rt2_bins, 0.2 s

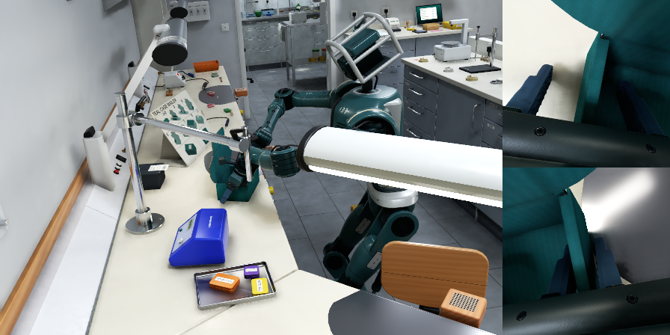R 534 -100 896, 53 -9 -84, -19 -98 -1, 20. L 574 74 898, 54 -9 -84, -18 -98 -1, 75. Base. Camera 300 1735 1715, 9 -92 -39, -99 -6 -8

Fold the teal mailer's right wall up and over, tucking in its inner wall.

0 128 128 128 128 128 128 208 128 128 130 128 128 128 81 128 128 128
